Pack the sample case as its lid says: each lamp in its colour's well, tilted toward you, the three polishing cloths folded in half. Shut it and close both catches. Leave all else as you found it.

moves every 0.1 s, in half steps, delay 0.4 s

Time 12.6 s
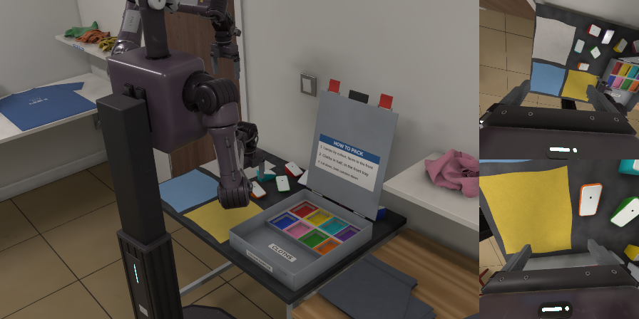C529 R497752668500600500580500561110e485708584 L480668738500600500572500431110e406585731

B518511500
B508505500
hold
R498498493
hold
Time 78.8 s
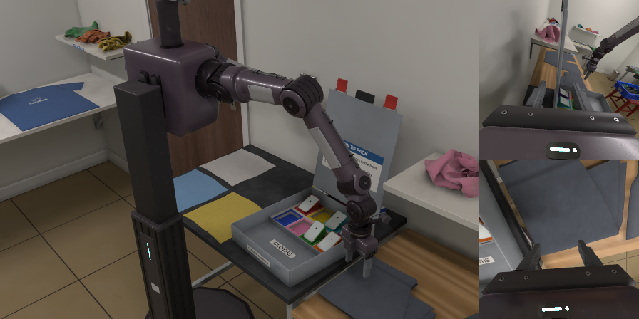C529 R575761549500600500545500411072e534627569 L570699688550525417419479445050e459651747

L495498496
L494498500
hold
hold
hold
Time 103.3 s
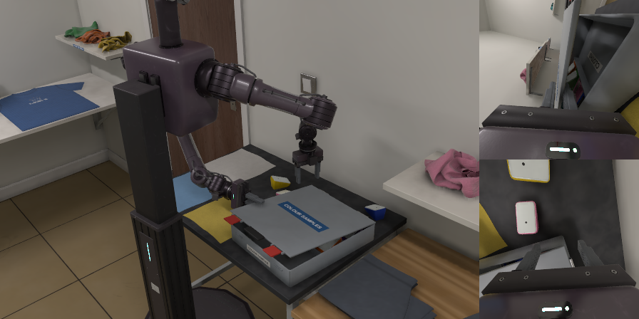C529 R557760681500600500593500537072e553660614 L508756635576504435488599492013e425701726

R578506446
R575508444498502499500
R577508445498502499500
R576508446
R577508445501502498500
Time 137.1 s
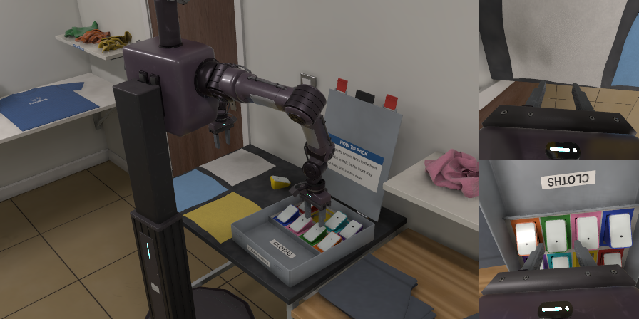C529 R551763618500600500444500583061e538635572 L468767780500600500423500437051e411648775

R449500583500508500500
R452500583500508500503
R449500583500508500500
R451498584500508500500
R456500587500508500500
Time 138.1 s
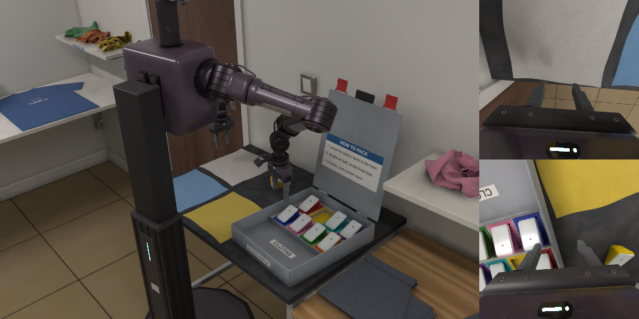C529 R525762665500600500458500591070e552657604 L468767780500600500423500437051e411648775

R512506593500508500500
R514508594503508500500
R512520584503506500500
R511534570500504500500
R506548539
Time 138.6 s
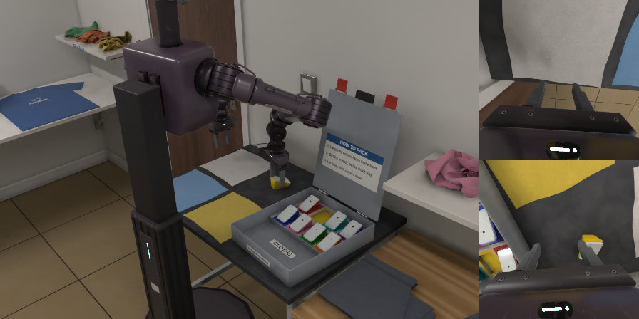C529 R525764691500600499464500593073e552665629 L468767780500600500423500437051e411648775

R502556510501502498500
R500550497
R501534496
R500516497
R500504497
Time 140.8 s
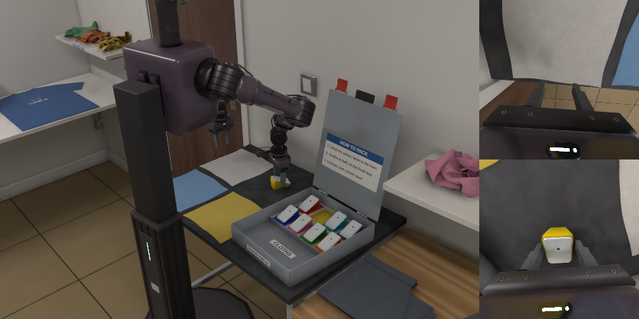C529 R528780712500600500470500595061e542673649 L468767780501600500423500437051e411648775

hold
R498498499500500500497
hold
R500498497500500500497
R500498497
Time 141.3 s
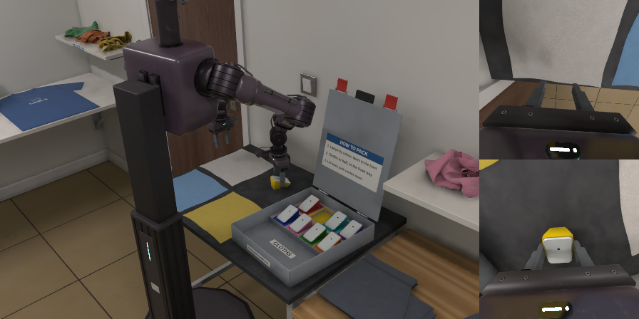C529 R528780712500600500469500595052e542673649 L468767780501600500423500437051e411648775

R500498497502500501497
R498498499502500501497
R500498497500500500500
R500498497500500500497
hold
hold
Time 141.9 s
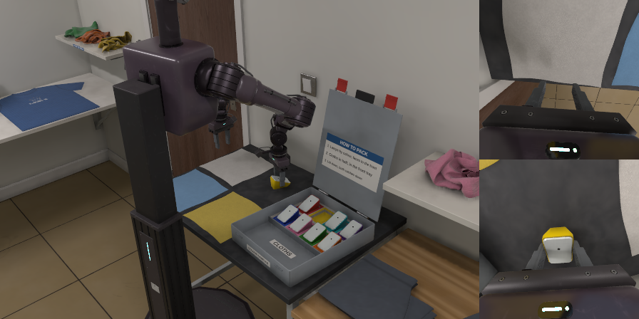C529 R528780712500600500469500595049e543673649 L468767780501600500423500437051e411648775

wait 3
R500498494
hold
R500500497
hold
R498496499
R498480499
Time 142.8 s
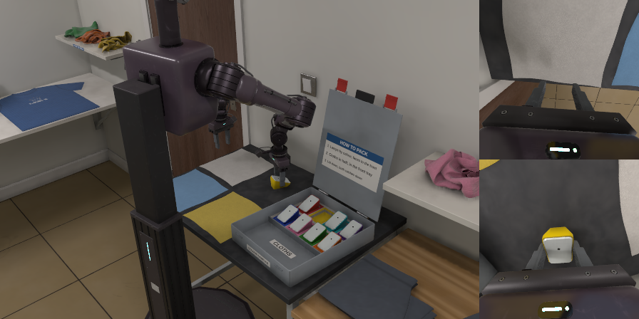C529 R528780712499600500469500595049e543673648 L468767780501600500423500437051e411648775

R500460497
R500440497
R498428493500504500500
R497444479500518500500e520476483
R496468465500532500500e515488473
R493482457500536500500
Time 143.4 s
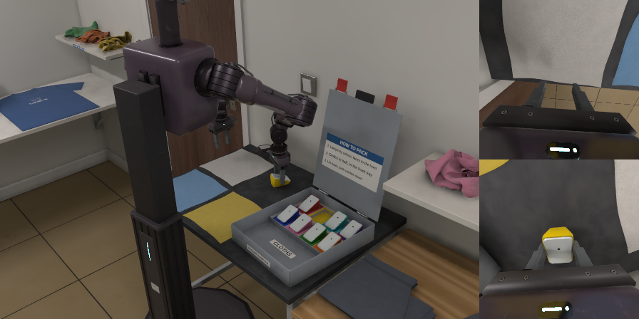C529 R528776712499600500470500595049e544672647 L468767780500600500423500437051e411648775

R494488455500536500500
R494490455500538500500
R493490457500538500500
R493490459500536500500
R494490458499536502500
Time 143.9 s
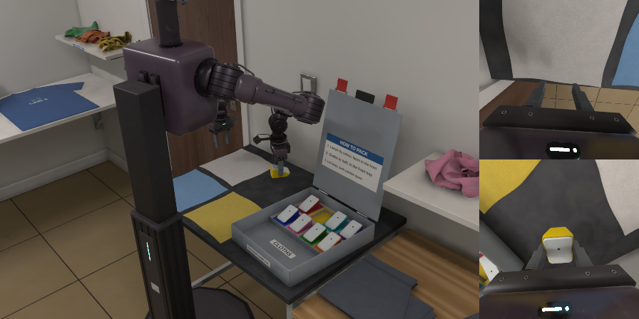C529 R528763705500600501489499599049e549667639 L468767780501600500423500437051e411648775

R494490458499538502500
R494490458500538500500
R497490458500536500500
R501492459500536500500
R510494461500538500500
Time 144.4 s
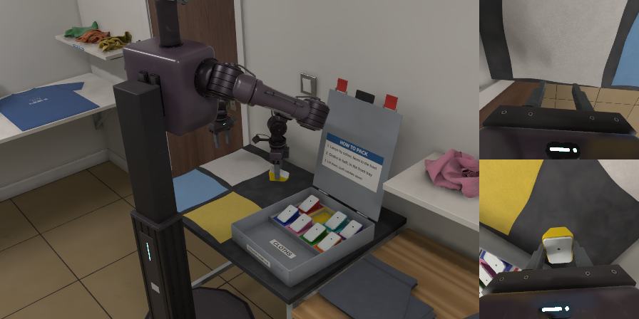C529 R526761695500600501522499598049e551667628 L468767780500600500423500437051e411648775

R514498459500538500500
R516498461500536500500
R516496461500536500500
R516496461500538500500
R516496461500538500500
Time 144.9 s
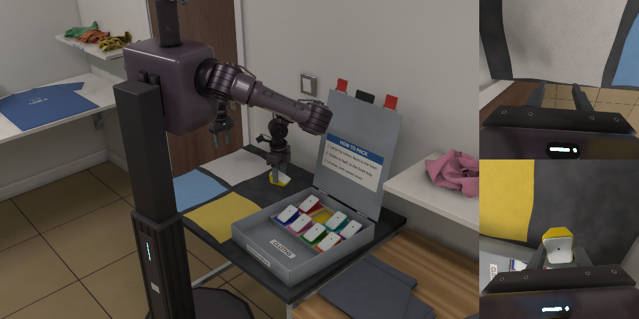C529 R527759683500600501558500581049e551666616 L468767780500600500423500437051e411648775

R516496461500536500500
R516496461500536500500
R516498461500538500500
R517498462500538500500
R517498465500536500500
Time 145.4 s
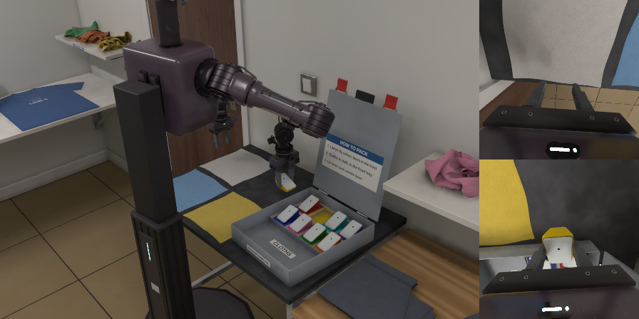C529 R532758672500600501584500555049e550662605 L468767780500600500423500437051e411648775

R519498469500536500500
R524498476500538500500
R527498478500538500500
R527500481500536500500
R527500481500536500500
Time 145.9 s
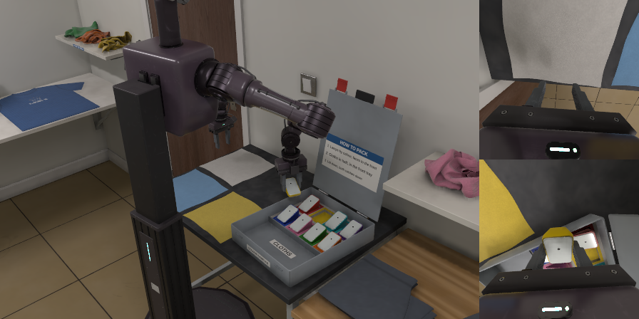C529 R537758662500600501598500522049e548657594 L468767780500600500423500437051e411648775

R527500481500536500500
R528500480498538499500
R527500481500538500500
R527500481500536500500
R527500481500536500500
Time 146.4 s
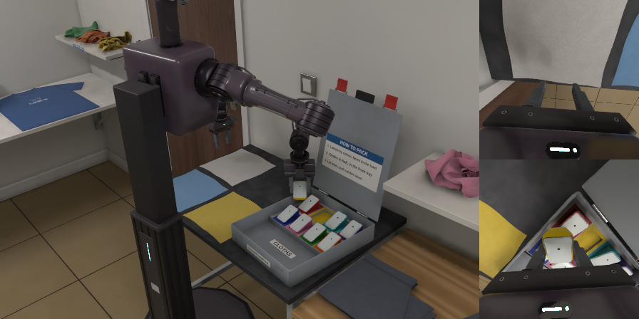C529 R544758656500600501599500489049e547653589 L468767780500600500423500437051e411648775

R527500481500538500500
R527500481500538500500
R527498481500536500500
R528498480501536498500
R527504481501536498500
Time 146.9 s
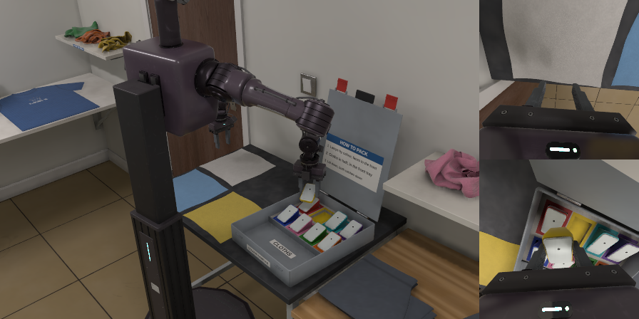C529 R553759651500600500587500451049e546651586 L468767780500600500423500437051e411648775

R520524486498530499500e505510512
R514546491498520499500e509520521
R505556497500510500500
R500556497
R498544499
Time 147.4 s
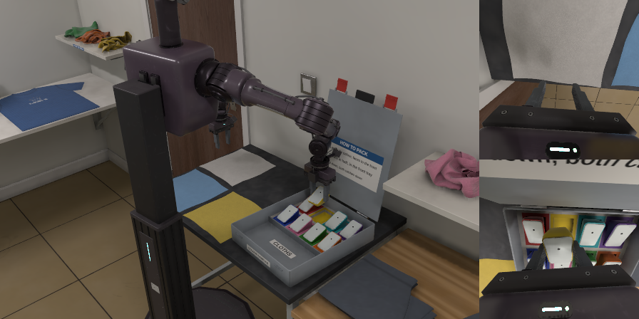C529 R561759645500600501565500424049e545649584 L468767780500600500423500437051e411648775

R497530500
R497520500
R499514502500500500509
hold
hold
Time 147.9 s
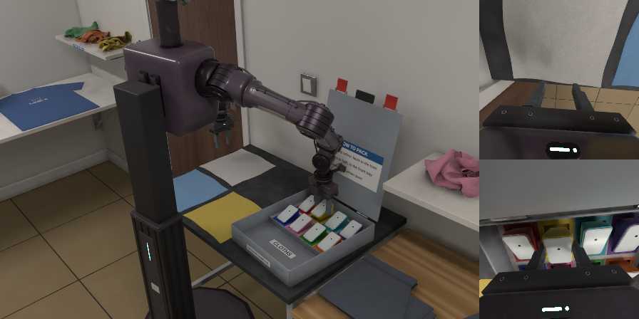C529 R563773644500600500557500418049e546656589 L468767780500600500423500437051e411648775

hold
hold
hold
hold
hold
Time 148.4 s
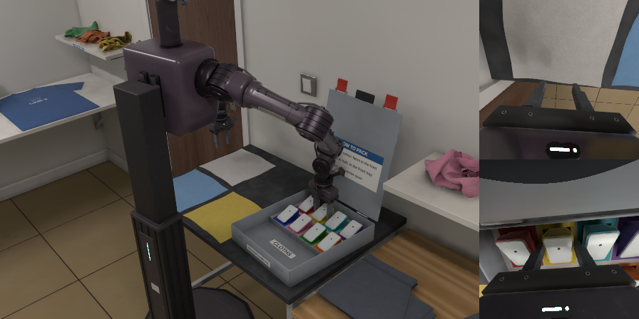C529 R564777645500600500557500418058e546658591 L468767780500600500423500437051e411648775

hold
R496498502
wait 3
R498482499
R498462499
R500442500
R493432505500496500500
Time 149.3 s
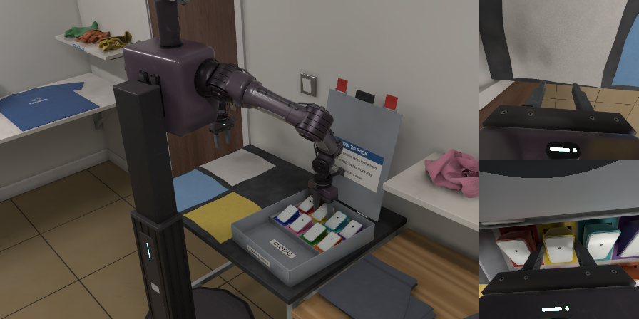C529 R563777645500600500557500418058e546658591 L468767780500600500423500437051e411648775

R475444523500484500500
R455468543500474500497
R444486555500468500500
R445496558500464500500
R443498556500464500500
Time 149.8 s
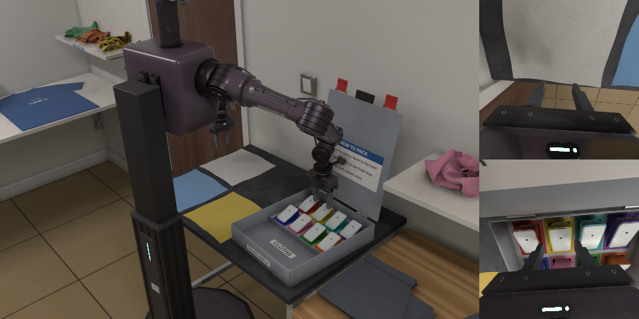C529 R562764646500600500559500419058e546652587 L468767780500600500423500437051e411648775

R440498557500464500497
R442498555500464500500e511530552
R443500556500464500500e510528556
R445500558500466500500
R445500558500466500500
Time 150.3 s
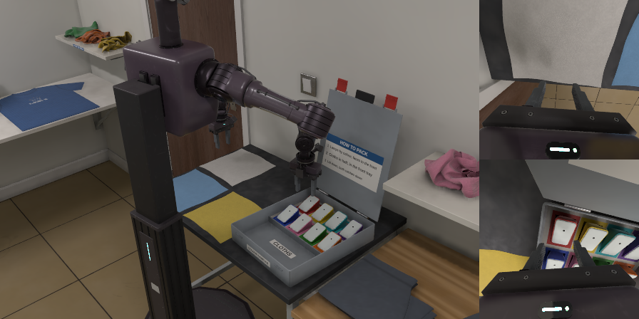C529 R548761661500600500582500442052e548657593 L468767780500600500423500437051e411648775

R446502565500464500500
R451506571500464500500
R456510578500464500500
R459514581501464498500
R459514581501466498500e485520593
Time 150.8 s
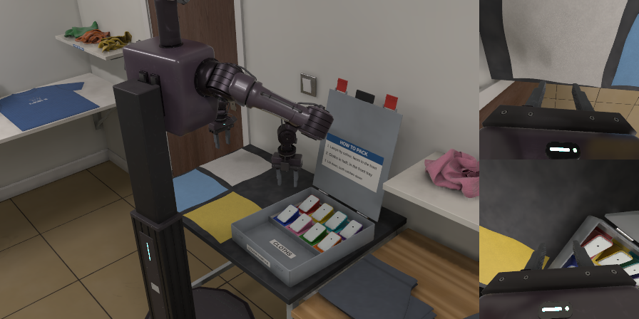C529 R532762677500600500596500474052e550665608 L468767780500600500423500437051e411648775

R459512581500466500500
R459512584500464500500
R458512582500464500500 L498500499
R459512581500464500500 L500506497
R460512582503466500500 L500514497
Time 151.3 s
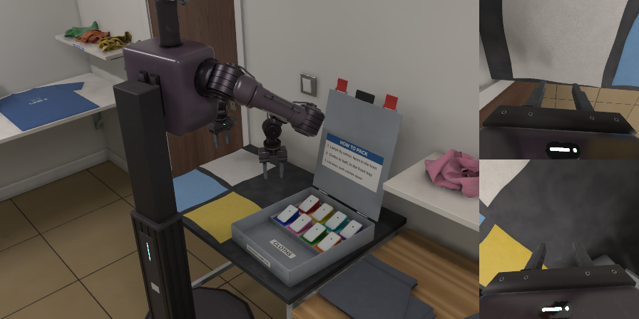C529 R521765698500600500600500505052e547674631 L468767780500600500423500437051e411648775

R459514581503466500500 L500526497500502500500
R460514579500466500500 L501534498
R463518574500468500500 L503538497
R467524562501472498500 L501540498
R479536540503484500500 L503536497500502500500
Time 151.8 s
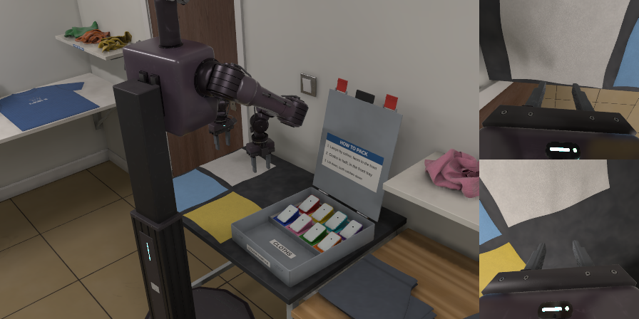C529 R510769721500600500592500538052e537676656 L468769780500600500423500437051e412649774

R488546516502494501500 L503530497
R496542502 L503522497
R496530499 L501514496
R498520499 L500510497
R500512497 L498510499e517506493
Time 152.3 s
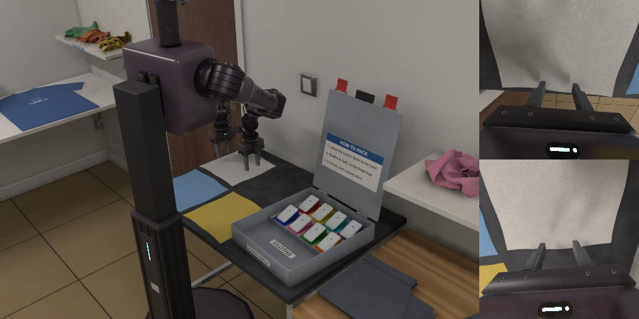C529 R501776740500600500579500562052e520676675 L468780780500600499422500438051e416656772

hold
R498502496500500500497 L498504499502500501497
L498504499502500501496
L498504499500500500509
hold
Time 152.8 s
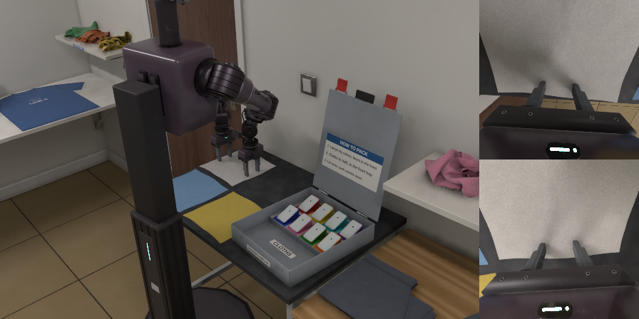C529 R500784741500600500578500562052e514678677 L469784780501600500422500438051e419659770

hold
hold
hold
hold
R500502497502502501493 L497504497500500500493
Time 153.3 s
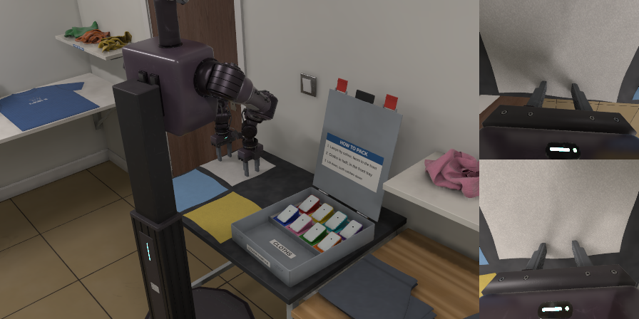C529 R500784741500600500578500562049e513678678 L469784780500600500422500438048e419659770

hold
R498502496500500500500
R498502496500500500504 L497504497500500500504
L497504497500500500497
R501502496500500500497
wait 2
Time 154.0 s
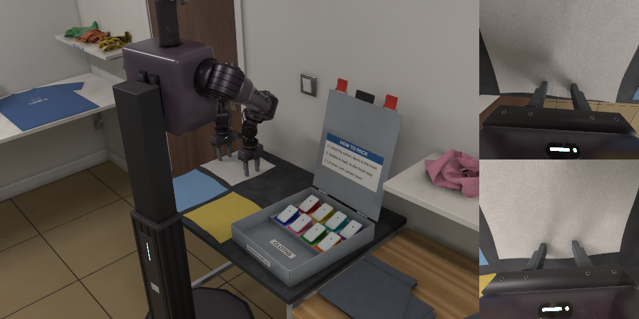C529 R500784741500600500578500562049e513678678 L469784780500600500422500438045e419659770

hold
hold
R501502496500502500493 L498504499500500500493
hold
R501502496500500500497 L498504496500500500497
hold
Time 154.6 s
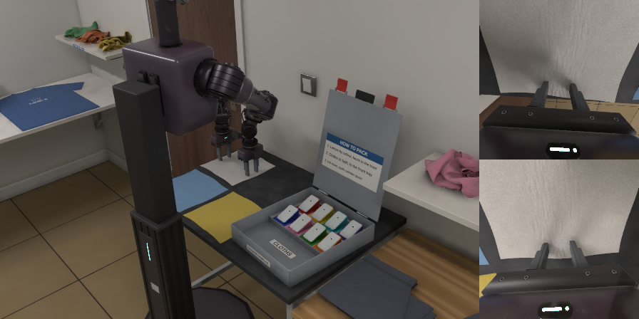C529 R500784741500600500578500562040e513678678 L469784780500600500422500438041e419659770

hold
hold
R501502496502500501493 L498504496500500500493
hold
R501502496500502500497 L500504497500500500497
hold
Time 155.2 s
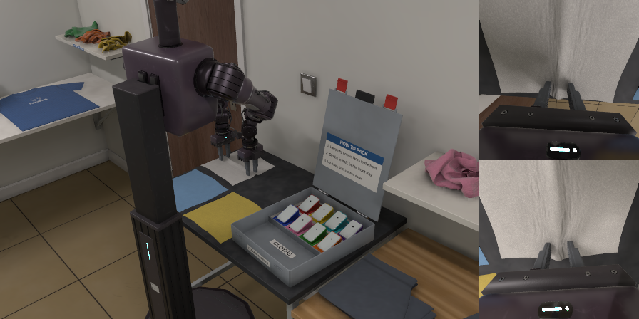C529 R500784741500600500578500562031e513678678 L469784780500600500422500438032e419659770

hold
hold
R501502496500500500493 L498504496500500500493
hold
R501502496500500500497 L497504497500500500496
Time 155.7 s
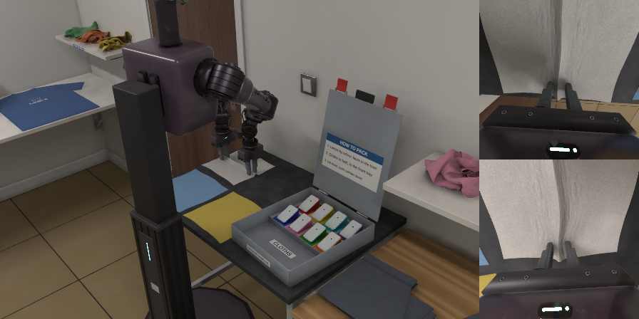C529 R500784741500600500579500562022e513678678 L469784780500600500422500438023e419659770

hold
hold
hold
R501502496500500500496 L500504497500500500495
hold
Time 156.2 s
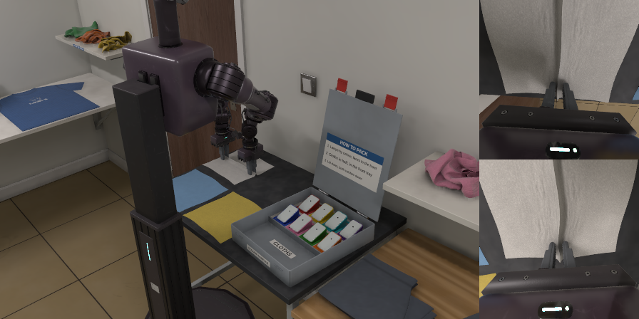C529 R500784741500600500578500562013e513678678 L469784780500600500422500438013e419659770

R501502496500500500497 L500504497500500500497
hold
R501502496500502500497 L497504497500500500497
hold
hold
R501502496500500500504 L498504496500502500504
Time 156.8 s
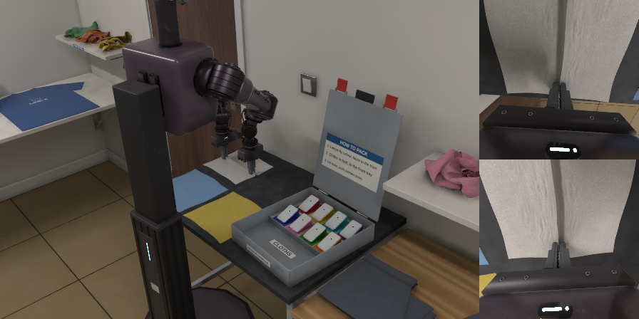C529 R500784741500600500578500562002e513678678 L469784780500600500422500438002e420659770

hold
hold
hold
hold
hold
R501496496 L497498497
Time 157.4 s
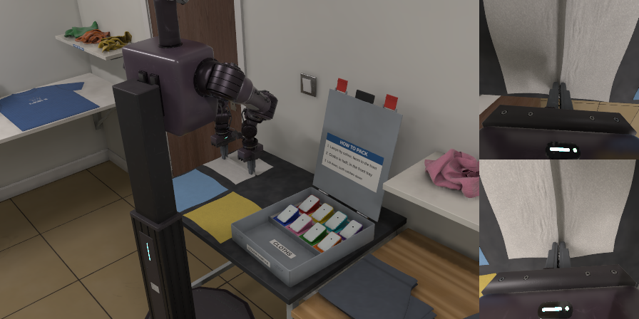C529 R500784741500600500578500562002e513678678 L469784780500600500421501438002e419659770

R501490496 L497490497
R501480496 L498480496
R500470494 L498470496
R500462494 L500460497
R500456494 L500456497
R500448497e524476500 L498450499
R500444497 L500444497
R501442496500500500500 L500440497
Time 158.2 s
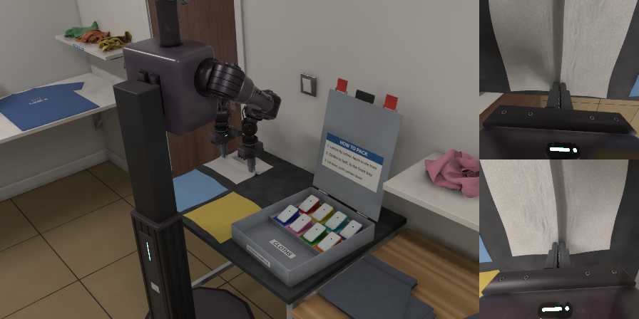C529 R500781741500600500578500562002e516677677 L469781780500600500421500438002e417656772

R500442494 L500442497
R501442496 L500442497e492468506
R500442497e513470509 L498442499e493466505
R500442497e517456514 L498442499
R500442497e518448516 L498442496
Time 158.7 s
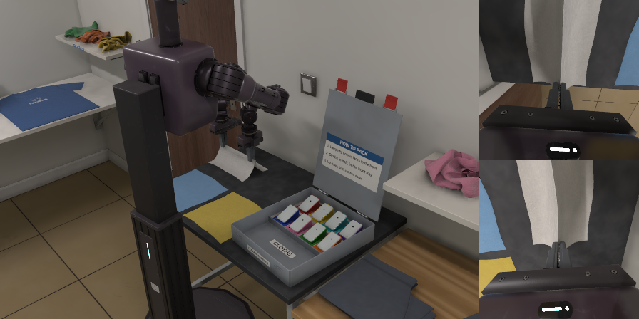C529 R500766741500600500579500562002e524672675 L469766780501600500421501438002e412648775

R500446497e515450513 L498444496
R500448494e511454512 L500448497
R500456494e509460508 L500456497
R500464497e505462510 L500464497
R500472497e502468510 L500472497
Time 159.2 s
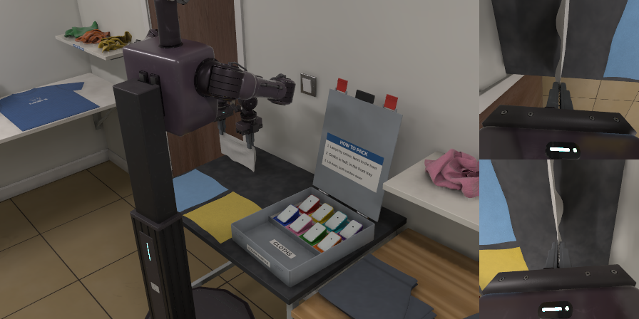C529 R500750741500600501579500562002e530662676 L469750780501600500421501438002e407639776

R500480497e500480506 L500482497
R500490497e499488504 L501490498
hold
L500498497
hold
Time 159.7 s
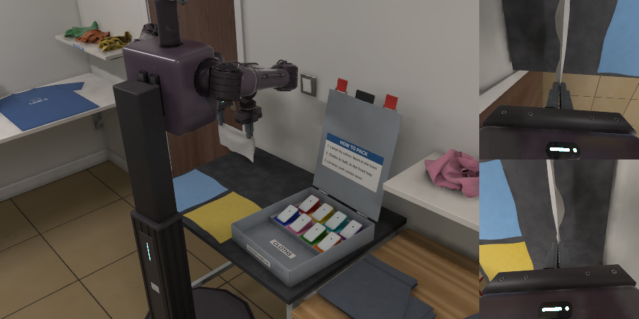C529 R500739741500600500579500562002e533651678 L469739780500600500421500438002e404633777

hold
hold
R502500494
L500498494
hold
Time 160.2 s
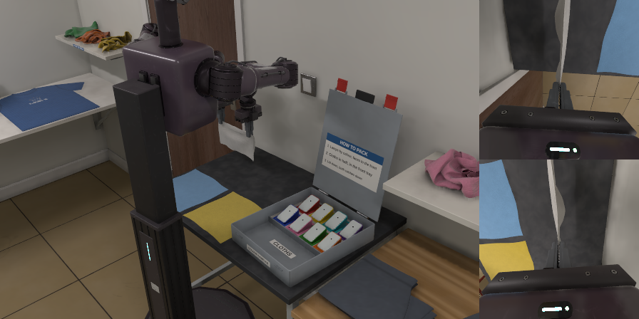C529 R500738741500600500579500562002e533649679 L469738780500600500421500438002e404633777

R500498494 L500498497
hold
hold
hold
hold
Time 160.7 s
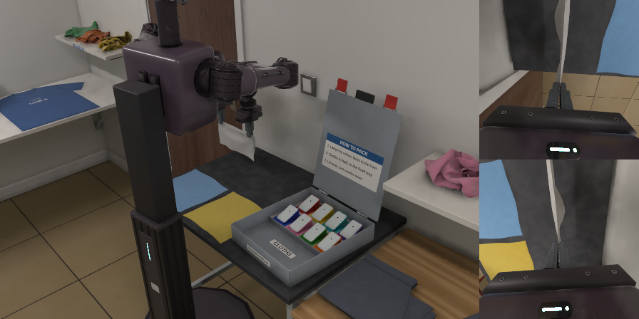C529 R500738741500600500579500562002e533649678 L469738780500600500421500438002e403633777

hold
B498498500
B494492500
B487483500
B479474500
B473466500
B468459500
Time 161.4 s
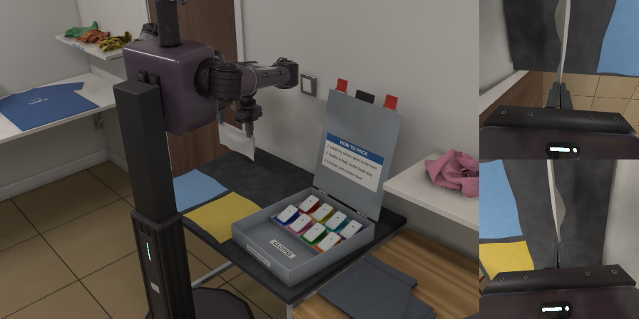C529 R500738741500600500579500562002e533649678 L469738780500600500421500438002e404633776

B465454500
B462452500
B461450500
B461450500
B462451500
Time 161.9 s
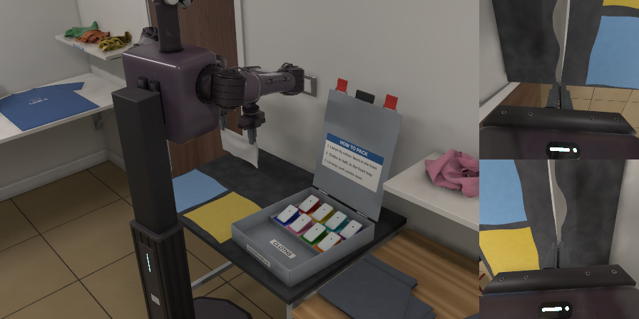C529 R503738721500600500579500562002e537649658 L472738760500600500421500438002e406633757

B464455500
B468459500
B473465500
B479472500
B485481500
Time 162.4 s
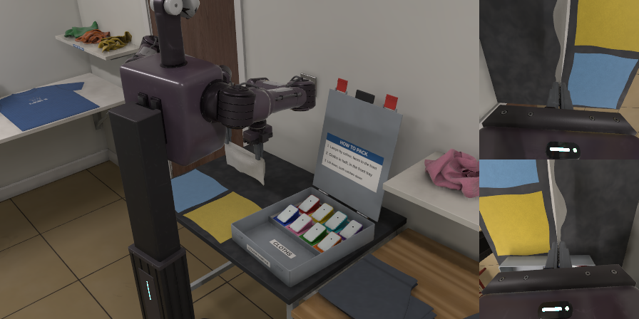C529 R508738686500600500578500562002e541649624 L477738725500600500421500438002e412633722

B492490500
hold
hold
hold
hold
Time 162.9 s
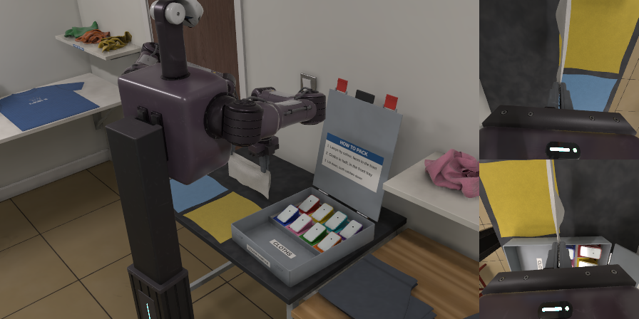C529 R512738663500600501578500562002e545649601 L481738702500600500421500438002e415633700

hold
hold
hold
hold
hold
